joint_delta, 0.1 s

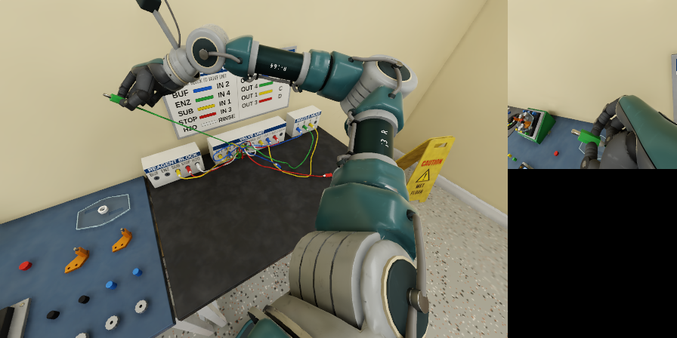R joints 127 72 -111 110 -71 38 -111, 552 -160 403, 11 84 -52, 98 -17 -7, 0, tips 18 36 105, 19 57 107, 6 45 62, -10 43 56, -22 42 51. Torso joints 722. Base. Head -49 46. Camera 106 -69 594, 45 -52 -72, -76 -65 0

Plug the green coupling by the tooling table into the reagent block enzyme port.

R503494502499497501507499t504519488i504482488m500500499r500500500l500500500 B500500500 E500500
